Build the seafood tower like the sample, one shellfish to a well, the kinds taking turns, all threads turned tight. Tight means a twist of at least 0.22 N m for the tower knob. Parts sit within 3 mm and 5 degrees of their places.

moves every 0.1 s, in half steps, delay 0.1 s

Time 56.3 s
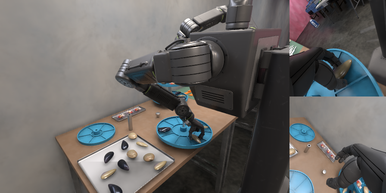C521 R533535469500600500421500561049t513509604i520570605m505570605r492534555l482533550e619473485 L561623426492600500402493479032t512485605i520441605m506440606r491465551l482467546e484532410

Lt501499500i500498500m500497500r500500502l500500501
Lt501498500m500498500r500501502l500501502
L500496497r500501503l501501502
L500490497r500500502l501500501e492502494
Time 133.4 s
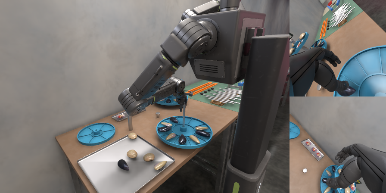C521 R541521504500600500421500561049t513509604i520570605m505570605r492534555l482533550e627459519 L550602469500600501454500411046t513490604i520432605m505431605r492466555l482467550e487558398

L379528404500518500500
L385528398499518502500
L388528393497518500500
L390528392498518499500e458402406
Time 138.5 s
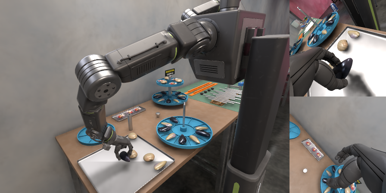C521 R540521504500600500421500561049t513509604i520570605m505570605r492534555l482533550e627459519 L473623399500600500415500448032t513485604i520442605m506440605r492466551l482467546e472521350

L568446615500542500500t500489499i499506499m500505499r500500498l500499498e475506559
L574458625500544500500t500488498m499506498r500500498e471516582
L574468628500544500500t501488498r500499498l500499498
L577476630500544500500
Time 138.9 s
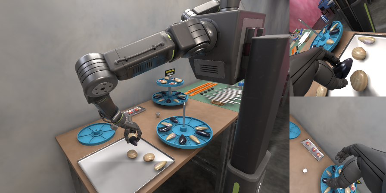C521 R540521504500600500421500561049t513509604i520570605m505570605r492534555l482533550e627459519 L483615417500600500405500468031t513485604i520442605m505440605r492466549l482466544e469521357

L577482630500544500500
L580486630500544500500e490532639
L583490630501544498500r499499499
L585490626501544498500
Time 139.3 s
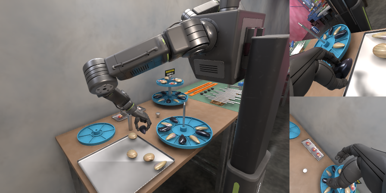C521 R540521504500600500421500561049t513509604i520570605m505570605r492534555l482533550e627459519 L494612437500600500400500492031t513485604i519442605m505440605r492465548l482465543e465526375

L591492623503544500500
L597490618502544501500e537526651
L606490610502544501500e548522650
L613490602502544501500e559518646
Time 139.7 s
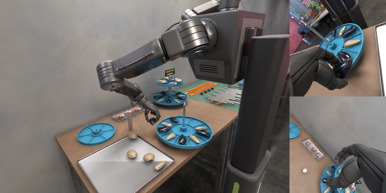C521 R540521504500600500421500561049t513509604i520570605m505570605r492534555l482533550e627459519 L508611456500600500401500515031t513485604i519442605m505440605r491464547l482465543e468531398

L621490589502542501500e567518633
L628492574500542500500e576516624
L636492552500542500500
L641492533501542498500
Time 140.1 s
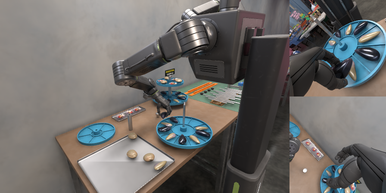C521 R540521504500600500421500561049t513509604i520570605m505570605r492534555l482533550e627459519 L526610471500600499407500538031t513485604i519442605m505440605r491464547l482465543e477534420

L647492509503544500500
L648496492503544500500
L648504477501544498500
L644514473500542500500t500488498m501505499e597538548
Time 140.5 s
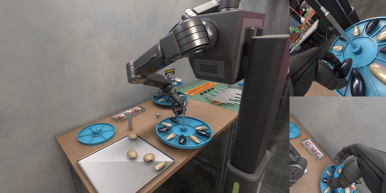C521 R541521504500600500421500561049t513509604i520570605m505570605r492534555l482533550e627459519 L549610473500600500419500558031t513485604i519442605m505440605r491464547l482465543e490536434

L628528473500540500500e601556531
L607540476500534500500e601566513
L574548483501528498500e585564497
L544546487501520498500e565548493
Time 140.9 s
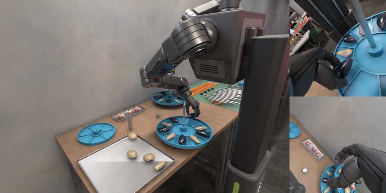C521 R541521504500600500421500561049t513509604i520570605m505570605r492534555l482533550e627459519 L568614470500600499433500574031t512484604i519442605m506439605r491464547l482465543e505544440

L522534492
hold
hold
hold
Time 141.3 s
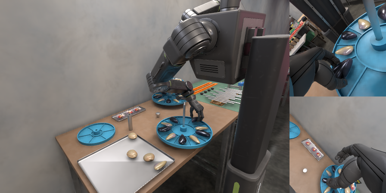C521 R541521504500600500421500561049t513509604i520570605m505570605r492534555l482533550e627459519 L572620469500600500438500578031t512484604i519442605m506439605r491464547l482465543e513550439

hold
L500498497
hold
L497498495
hold
L497498495
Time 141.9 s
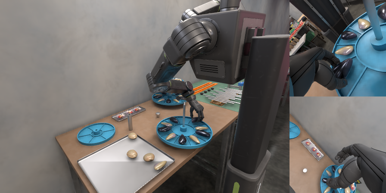C521 R541521504500600500421500561049t513509604i520570605m505570605r492534555l482533550e627459519 L572620469500600500438500579031t512484604i519442605m506439605r491464547l482465543e513550439

hold
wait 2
L501508496500502500500
L502516494500504500500t501491499i500505499m499504499
L502520494t500497500i500502500m500501500
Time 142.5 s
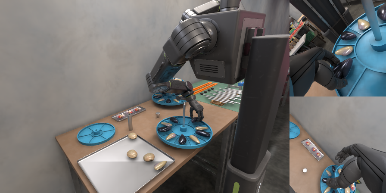C521 R541521504500600500421500561049t513509604i520570605m505570605r492534555l482533550e627459519 L572620469500600500438500579031t512484604i519442605m506439605r491464547l482465543e513550439

L502516494t500501500i500499500m500499500
L501510496t500501500i500498500
L500506497t500501500i500498500m500498500
L500502497t500502500i500497500m500497500
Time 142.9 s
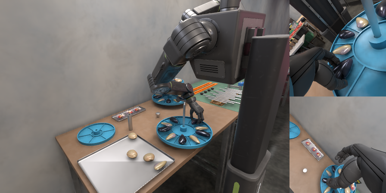C521 R541521504500600500421500561049t513509604i520570605m505570605r492534555l482533550e627459519 L572623468500600500439500580034t512486605i520441606m506438606r491464547l482465543e515551439

L500498497t500504500i500494500m500496500r500501501l500500501
L500494497t500502500i500494500r501502503
L500488497t501500500r500501505l501502504
L498474499l501503504
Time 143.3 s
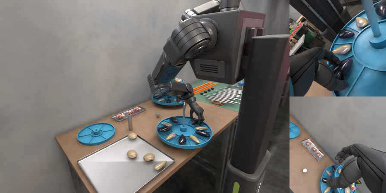C521 R541521504500600500421500561049t513509604i520570605m505570605r492534555l482533550e627459519 L572623468500600500439500580042t512489605i520435606m506434606r491465548l481465543e515551439

L494456501r500500502l501501504
L480434509r500500502l500500503
L462418518t500497500i500503500m500503500r500501504l500500503e452448520
L435422532500502500500t500496499i500502499m499502499r500500503e446432525
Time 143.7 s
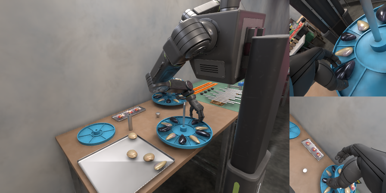C521 R541521504500600500421500561049t513509604i520570605m505570605r492534555l482533550e627459519 L572617469500600500440500580042t513488605i520434606m506434606r492466552l482467548e512549439

L411436543t500491499i500505499m499505499r501500500l500500499e446422528
L391460551t500499500i500501500m500501500r500500501l501500500e454426525
L381482550t500497500i500503500m500502500r499500500e460436517
L383498526t500502500i500499500m500499500r500500501l500500501e456450503
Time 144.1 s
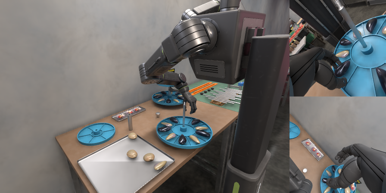C521 R541521504500600500421500561049t513509604i520570605m505570605r492534555l482533550e627459519 L560607475500600500440500580032t513482604i520438605m505438605r492466554l482467549e503538443

L390508495e446454490
L404512453i500499500e432452476
L418516417502502501500e422458460
L431516389e418470443
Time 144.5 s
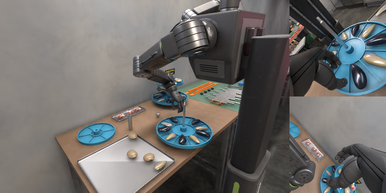C521 R541521504500600500421500561049t513509604i520570605m505570605r492534555l482533550e627459519 L543607476500600500440500580034t513484604i520437605m505437605r492466555l482467550e495530442

L446518370499502502500e419482429
L458516362e424490422
L467516357e430498415
L475516363e440504415
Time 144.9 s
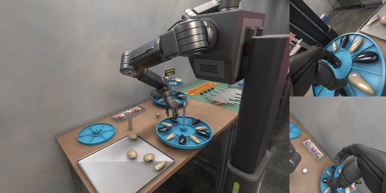C521 R541521504500600500421500561049t513509604i520570605m505570605r492534555l482533550e627459519 L533610459500600501441499581034t513484604i520437605m505437605r492466555l482467550e482526432

L480514373
L486512393498502499500
L492508416
L497504446
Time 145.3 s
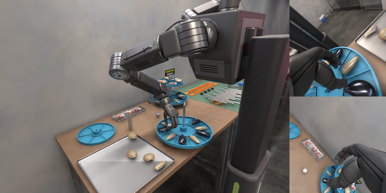C521 R540521504500600500421500561049t513509604i520570605m505570605r492534555l482533550e627459519 L529613439500600500441499581034t513484604i520437605m505437605r492466555l482467550e474526419

L500502469
hold
hold
hold
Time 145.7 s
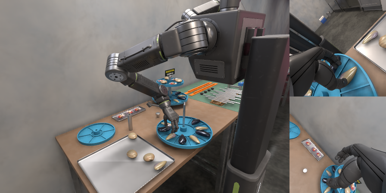C521 R540521504500600500421500561049t513509604i520570605m505570605r492534555l482533550e627459519 L529613432500600500442500581034t513484604i520437605m505437605r492466555l482467550e472527415

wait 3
L503500500
hold
hold
L501500498
hold
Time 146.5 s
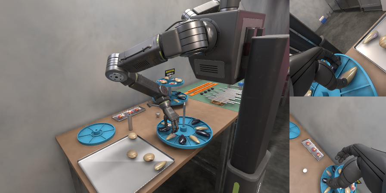C521 R540521504500600500421500561049t513509604i520570605m505570605r492534555l482533550e627459519 L529613432500600500442500581034t513484604i520437605m505437605r492466555l482467550e472527416

hold
L501516498
L501534498500498500500
L501546498
L501550498
L501542498
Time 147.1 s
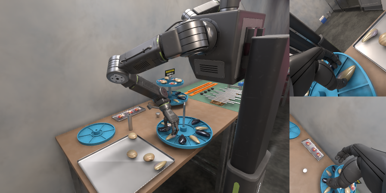C521 R540521504500600500421500561049t513509604i520570605m505570605r492534555l482533550e627459519 L529617432500600499441500581034t513484604i520437605m505437605r492466555l482467550e473529416

L500534497
L500522497
hold
hold
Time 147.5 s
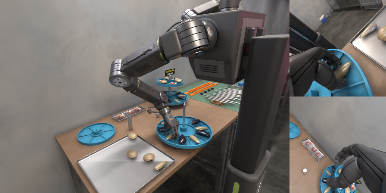C521 R540521504500600500421500561049t513509604i520570605m505570605r492534555l482533550e627459519 L529623432500600499441501581034t513484604i520437605m505437605r492466555l482467550e475533416

hold
L501500498t500498500i500502500m500502500
Lt500496500i500504500m500504500
Lm500504500
Lt500496500i500504500m500504500
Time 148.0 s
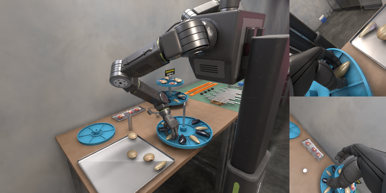C521 R540521504500600500421500561049t513509604i520570605m505570605r492534555l482533550e627459519 L529624432500600500441500581031t513482604i520439605m505438605r492466555l482467550e475534416

Lt500501500i500499500m501500500
Lt500497500i499500500m500501500r500500499l500500499
Lr500500498l500500498
L501498498t500496500i500501500m500502500r500500497
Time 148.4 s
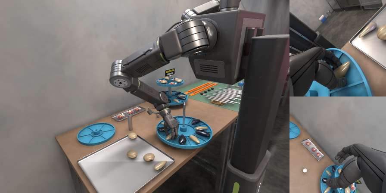C521 R541521504500600500421500561049t513509604i520570605m505570605r492534555l482533550e627459519 L529624432500600500441500581029t513482604i520441605m505440605r492466555l482467550e475534416

Li501502500l501499498
Lm500503499
L501498498t500496499i500502500m500504499r500499499
Ll500500499
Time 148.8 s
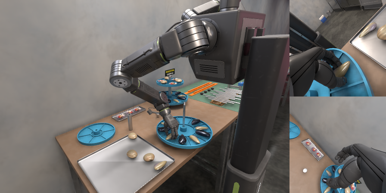C521 R540521504500600500421500561049t513509604i520570605m505570605r492534555l482533550e627459519 L529624432500600500441500581027t513481605i520442605m505440605r492466552l482466547e475534416

hold
hold
L500500500502504501500e502494510
L499500502502508501500
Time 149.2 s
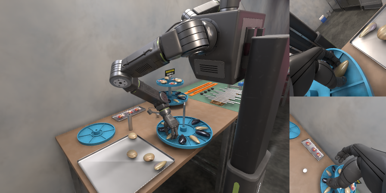C521 R540521504500600500421500561049t513509604i520570605m505570605r492534555l482533550e627459519 L529624432500600500441500581025t513480604i520443605m505441605r492465552l482466546e475534416

hold
Lt500498500m500502500
L500500500500502500500t500499500m500501500
Lt500501500i500499500m500499500
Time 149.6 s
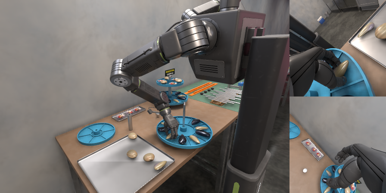C521 R541521504500600500421500561049t513509604i520570605m505570605r492534555l482533550e627459519 L529624433500600500444500583025t513480604i520443605m506441605r492465552l482466546e476533417

Lt500501500i500498500m500498500
Lt500502500i500497500m500498500
Lt500503500i500497500m500497500
Lt500502500
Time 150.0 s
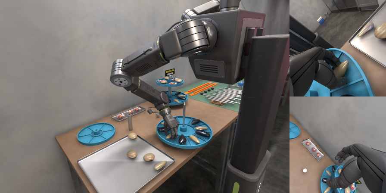C521 R540521504500600500421500561049t513509604i520570605m505570605r492534555l482533550e627459519 L529624433500600500444500583028t513481604i520441605m506440605r492465552l482466546e476533418

Lm500497500
L501498498
L501494498
L501488498m500501500
